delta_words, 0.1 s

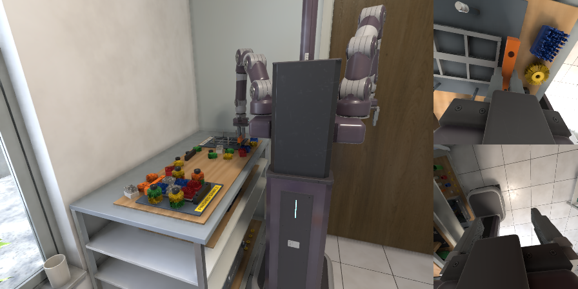R 737 303 1156, 0 100 0, 93 0 -38, 94. L 140 427 1439, 1 100 0, 93 -1 -37, 16. Base. Camera 494, -2 31 95, 100 5 0

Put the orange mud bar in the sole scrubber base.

R right 0 L down 6 tipaway 1 close 16 B500500500
